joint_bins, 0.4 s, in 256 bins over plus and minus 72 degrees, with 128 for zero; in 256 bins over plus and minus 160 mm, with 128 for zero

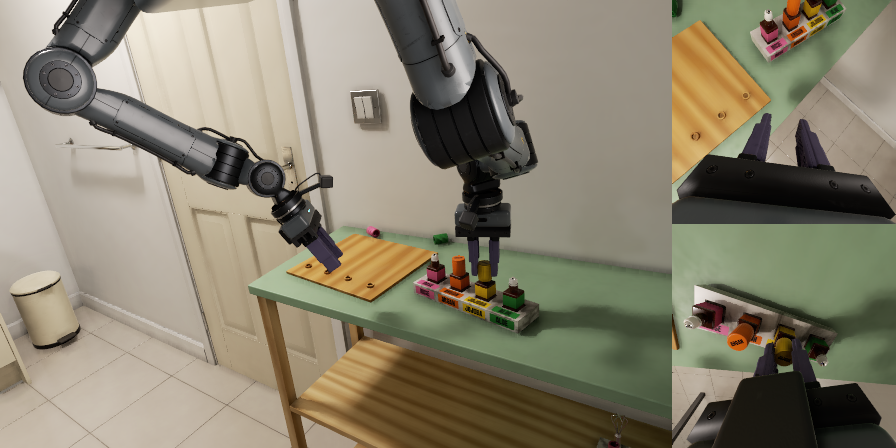R joints 14 10 -40 69 -45 -67 41, 377 -72 90, 0 0 -100, 64 -77 0, 24. L joints -52 -3 -6 108 -12 -30 153, 156 115 126, 41 -29 -86, -57 -82 0, 36. Torso joints 757. Base. Camera -231 -683 538, 42 83 -36, 86 -50 -14

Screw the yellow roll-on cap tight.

115 120 143 134 162 117 167 40 128 128 128 128 128 128 128 98 128 128 128 128
